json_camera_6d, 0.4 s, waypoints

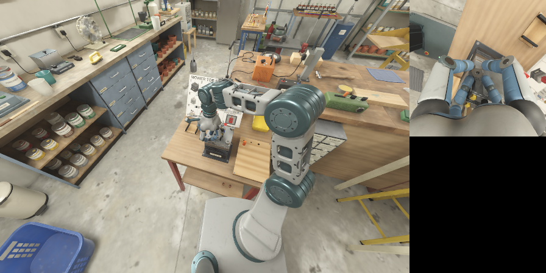R 20 -3 720, 0 61 80, 57 -66 50, 31, tips 0 -25 157, 25 0 157, 0 25 157, -25 0 157. Base. Camera 747, 0 -60 -80
{"arm": {"position": [0.020, -0.003, 0.720], "rotation": [-0.825, -0.450, 0.343, 0.566, -0.657, 0.498], "gripper": 0.031, "thumb": [0.000, -0.025, 0.157], "index": [0.025, 0.000, 0.157], "middle": [0.000, 0.025, 0.157], "ring": [-0.025, 0.000, 0.157]}, "base": [0.000, 0.000, 0.000]}

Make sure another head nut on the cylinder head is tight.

{"arm": {"position": [0.020, -0.003, 0.719], "rotation": [-0.835, -0.438, 0.334, 0.551, -0.665, 0.504], "gripper": 0.024, "thumb": [0.000, -0.021, 0.157], "index": [0.021, 0.000, 0.157], "middle": [0.000, 0.021, 0.157], "ring": [-0.020, 0.000, 0.157]}, "base": [0.000, 0.000, 0.001]}
